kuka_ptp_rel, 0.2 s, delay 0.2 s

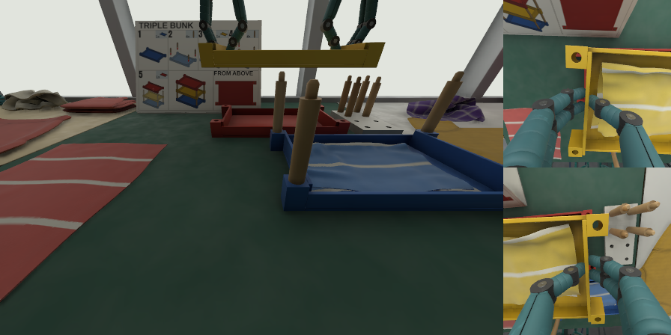R joints 114 50 -66 61 -89 102 -51, 635 -195 173, 0 0 -100, -4 -100 0, 0, tips 0 -9 145, 12 8 146, -12 8 146. L joints 124 31 -78 43 -81 97 -53, 646 59 173, 0 0 -100, -4 -100 0, 0, tips 0 8 145, 12 -8 146, -12 -8 147. Torso joints 398. Base. Head 0 32. Camera 187 0 146, 85 0 -53, 0 -100 0

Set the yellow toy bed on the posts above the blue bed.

R: PTP_REL {A1 -1.89, A2 6.84, A3 1.83, A4 10.35, A5 2.45, A6 0.80, A7 3.76}
L: PTP_REL {A1 0.47, A2 1.78, A3 0.99, A4 9.67, A5 1.41, A6 0.18, A7 8.69}
